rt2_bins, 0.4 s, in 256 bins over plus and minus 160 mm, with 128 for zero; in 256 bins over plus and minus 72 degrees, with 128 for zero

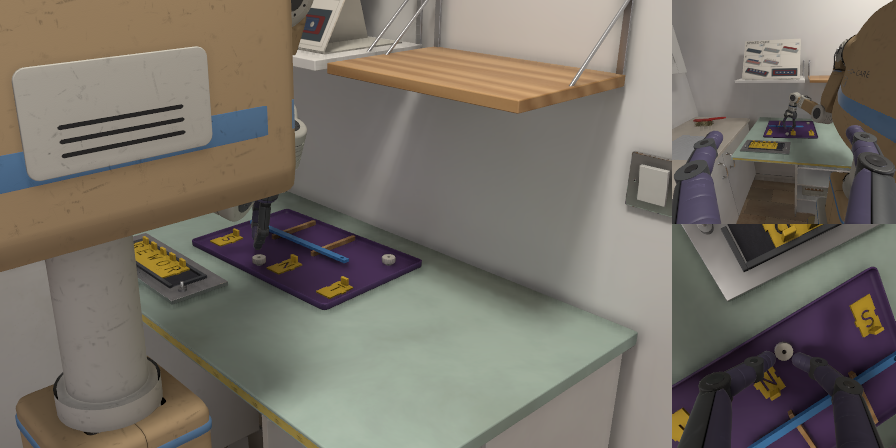R 313 -444 64, 21 6 -98, 86 -49 15, 17, tips 0 -17 146, 0 16 147. L 249 232 444, 12 -99 -7, -99 -12 2, 126, tips 0 75 146, 0 -74 147. Base. Camera -781 311 614, 70 -61 -37, -66 -75 -1

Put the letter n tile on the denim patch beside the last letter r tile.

0 110 101 126 138 132 69 221 128 128 128 128 128 128 128 128 128 128 128 128 0 128 128 128 128 128 128 128 128 128
